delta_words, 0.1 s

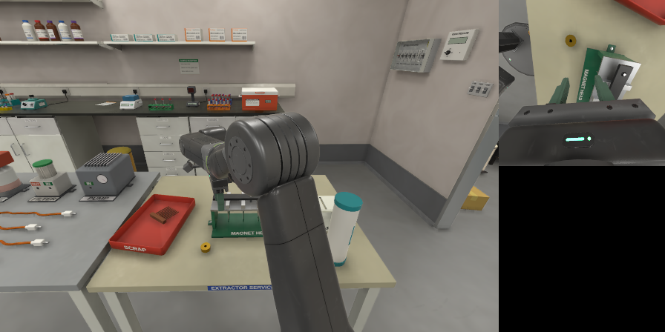R -101 447 602, 0 100 0, -28 0 96, 49. Camera 625, 0 46 89, 100 0 0

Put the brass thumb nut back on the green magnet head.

R left 31 down 31 near 27 ccw 5
